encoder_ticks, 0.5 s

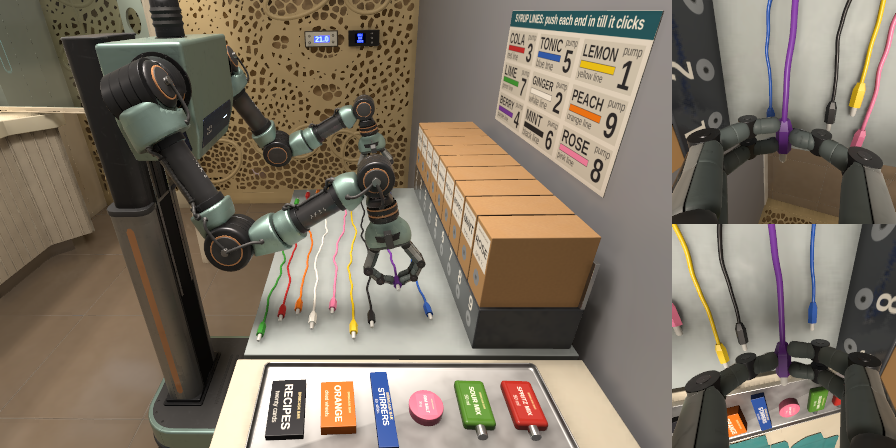R joints 21 8 101 2 -109 -1, 547 -304 93, 21 -10 -97, 98 1 21, 8, tips 0 -14 130, 12 11 131, -12 12 130. L joints 21 14 99 15 -107 2, 550 312 93, 22 0 -98, -98 1 -22, 8, tips 0 13 129, 12 -12 131, -12 -12 131. Torso joints 722. Base. Camera 448 -969 592, -3 88 -47, 100 2 -3
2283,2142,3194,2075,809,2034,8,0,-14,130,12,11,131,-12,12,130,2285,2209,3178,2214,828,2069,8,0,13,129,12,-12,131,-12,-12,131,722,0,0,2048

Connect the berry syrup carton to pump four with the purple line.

2278,2130,3295,2141,839,1759,0,0,6,116,12,-6,121,-12,-6,119,2323,2173,3224,2334,816,1827,0,0,-5,116,12,6,120,-12,4,121,722,0,0,2048
